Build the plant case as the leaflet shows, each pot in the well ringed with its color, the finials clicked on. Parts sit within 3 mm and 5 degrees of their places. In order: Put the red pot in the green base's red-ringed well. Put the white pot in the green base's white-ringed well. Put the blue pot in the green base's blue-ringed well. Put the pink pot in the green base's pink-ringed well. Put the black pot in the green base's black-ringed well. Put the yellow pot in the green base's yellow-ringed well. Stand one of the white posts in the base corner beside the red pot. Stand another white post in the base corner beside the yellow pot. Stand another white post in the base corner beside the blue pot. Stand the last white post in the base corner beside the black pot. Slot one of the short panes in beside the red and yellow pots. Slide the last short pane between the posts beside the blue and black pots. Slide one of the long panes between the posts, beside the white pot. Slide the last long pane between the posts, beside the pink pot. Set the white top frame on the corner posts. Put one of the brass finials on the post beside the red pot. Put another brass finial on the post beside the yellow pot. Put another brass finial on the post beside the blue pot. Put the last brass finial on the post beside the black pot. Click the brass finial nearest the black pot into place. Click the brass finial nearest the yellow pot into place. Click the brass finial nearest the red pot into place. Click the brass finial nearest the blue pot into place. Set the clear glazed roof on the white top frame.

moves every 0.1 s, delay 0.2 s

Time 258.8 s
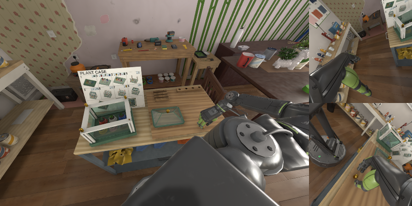C548 R578646334501600500404501472030t515524625i524570625m507569626r490540566l479538559e616559283 L376571213501600500563500422096t515512623i521394624m504394625r487393622l472396602e424535127 E461548

R499503500
hold
Rt500508500i500494500m500493500
Rt500513500i500488500m500488500
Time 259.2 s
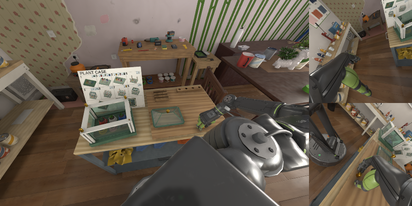C548 R578651334501600501404501472030t515524625i524570625m507569626r490540566l479538559e615561285 L376571213501600500563500422096t515512623i521394624m504394625r487393622l472396602e424535127 E461548

Ri500488500m500492500
Rt500505500i500494500m500494500
Rt501502499m500497499
Rt501505498i499498499m499495498r500500498l500501499
